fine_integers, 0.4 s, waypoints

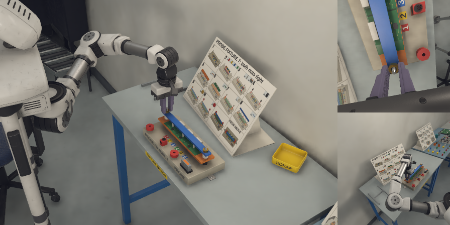R 660 -42 111, 0 0 -100, -99 -17 0, 19. Base. Camera 178 -1259 1097, 30 74 -61, 93 -37 0
66019,-4187,11115,24004,-20224,-11,1882,0,0,0

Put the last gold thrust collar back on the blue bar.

66001,-4215,10773,23997,-20230,9,3182,-1,0,0
